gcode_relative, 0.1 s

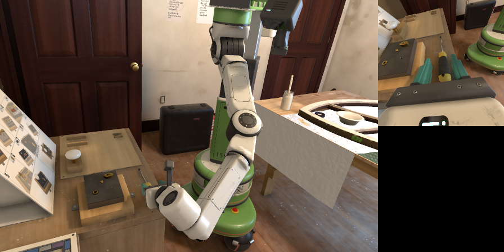R 783 -79 55, -63 -65 -42, -71 70 -1, 48. Base. Camera 1368 221 592, -85 -29 -43, -36 93 8

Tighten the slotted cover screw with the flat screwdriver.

G91 G1 X0.0 Y0.5 Z-5.2
